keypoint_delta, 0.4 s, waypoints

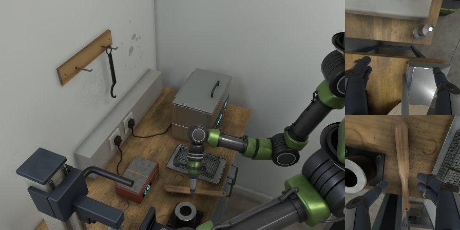R 88 1078 789, 0 100 0, 12 0 99, 61, tips 0 -39 145, 12 38 147, -12 38 147. L -233 962 166, 0 100 0, 92 0 -40, 126, tips 0 75 145, 12 -74 147, -12 -74 147. Camera 1166, 0 66 75, 100 0 0

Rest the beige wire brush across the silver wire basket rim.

R494548506503501514501501485t500507500i500493500m500493500 L500500500500500500500500500
